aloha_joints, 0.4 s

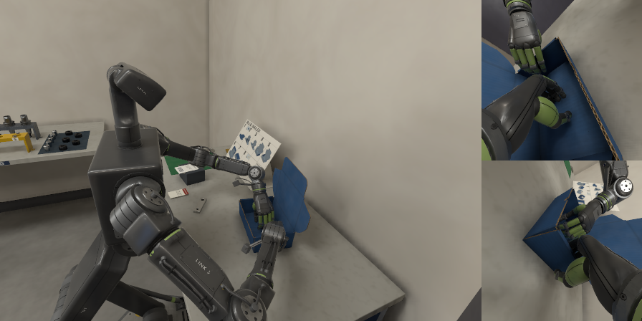R joints 49 44 -69 103 62 -36 -40, 498 -86 841, 47 6 -88, 9 99 11, 26, tips 14 30 123, 21 71 125, 4 72 125, -12 72 122, -28 73 109. L joints 53 29 -64 80 87 -66 -54, 484 65 818, 0 0 -100, 1 100 0, 31, tips 16 -24 124, 21 -70 125, 4 -70 125, -12 -70 121, -27 -72 109. Torso joints 430. Base. Camera 96 -727 1569, 30 84 -45, 95 -31 5
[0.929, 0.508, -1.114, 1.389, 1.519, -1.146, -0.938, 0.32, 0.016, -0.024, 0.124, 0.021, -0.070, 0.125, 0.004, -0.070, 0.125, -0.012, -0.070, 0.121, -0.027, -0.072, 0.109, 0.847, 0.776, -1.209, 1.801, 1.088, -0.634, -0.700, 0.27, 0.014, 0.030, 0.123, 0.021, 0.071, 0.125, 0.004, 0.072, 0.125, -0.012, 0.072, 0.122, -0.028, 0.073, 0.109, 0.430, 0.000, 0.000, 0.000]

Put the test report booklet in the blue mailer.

[1.024, 0.559, -1.064, 1.492, 1.572, -1.280, -0.866, 0.31, 0.015, -0.025, 0.124, 0.021, -0.069, 0.125, 0.004, -0.070, 0.126, -0.012, -0.071, 0.121, -0.027, -0.072, 0.109, 1.025, 0.743, -1.189, 1.741, 1.441, -0.915, -0.710, 0.31, 0.014, 0.025, 0.124, 0.021, 0.070, 0.125, 0.004, 0.071, 0.125, -0.012, 0.070, 0.121, -0.028, 0.072, 0.109, 0.431, 0.000, 0.000, 0.000]
